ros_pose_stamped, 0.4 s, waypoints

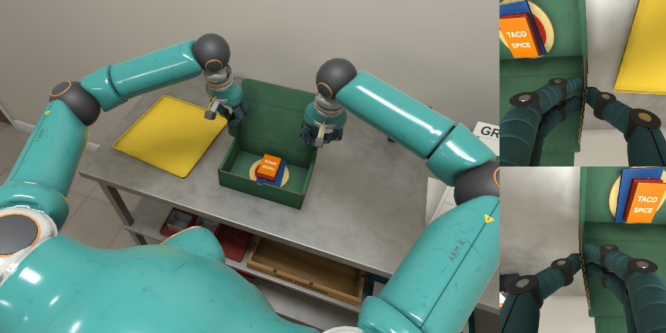R 534 -114 1044, 27 3 -96, -9 100 0, 0, tips 0 -7 145, 12 7 146, -12 9 146. L 535 116 1042, 27 -3 -96, 12 99 0, 0, tips 0 9 145, 12 -6 146, -12 -7 146. Base. Camera -40 -137 1633, 58 21 -79, 34 -94 0
right_pose: {position: {x: 0.5342, y: -0.1137, z: 1.0436}, orientation: {x: -0.046, y: 0.989, z: 0.009, w: 0.138}}
right_gripper: {position: 0.0000}
right_thumb: {thumb_x: 0.0000, thumb_y: -0.0071, thumb_z: 0.1451}
right_index: {index_x: 0.0115, index_y: 0.0067, index_z: 0.1459}
right_middle: {middle_x: -0.0115, middle_y: 0.0086, middle_z: 0.1465}
left_pose: {position: {x: 0.5351, y: 0.1160, z: 1.0420}, orientation: {x: 0.060, y: 0.989, z: -0.007, w: 0.139}}
left_gripper: {position: 0.0000}
left_thumb: {thumb_x: 0.0000, thumb_y: 0.0086, thumb_z: 0.1449}
left_index: {index_x: 0.0115, index_y: -0.0056, index_z: 0.1460}
left_middle: {middle_x: -0.0115, middle_y: -0.0066, middle_z: 0.1464}
base: {forward: 0.0000, left: 0.0000, turn_left: 0.000}

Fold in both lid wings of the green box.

right_pose: {position: {x: 0.5008, y: -0.1054, z: 1.0161}, orientation: {x: 0.049, y: 0.966, z: 0.009, w: 0.254}}
right_thumb: {thumb_x: 0.0000, thumb_y: 0.0088, thumb_z: 0.1367}
right_index: {index_x: 0.0115, index_y: -0.0034, index_z: 0.1414}
right_middle: {middle_x: -0.0115, middle_y: -0.0037, middle_z: 0.1411}
left_pose: {position: {x: 0.5008, y: 0.1067, z: 1.0144}, orientation: {x: -0.048, y: 0.966, z: -0.006, w: 0.253}}
left_thumb: {thumb_x: 0.0000, thumb_y: -0.0063, thumb_z: 0.1373}
left_index: {index_x: 0.0115, index_y: 0.0048, index_z: 0.1405}
left_middle: {middle_x: -0.0115, middle_y: 0.0054, middle_z: 0.1407}
base: {forward: 0.0000, left: 0.0001, turn_left: 0.000}
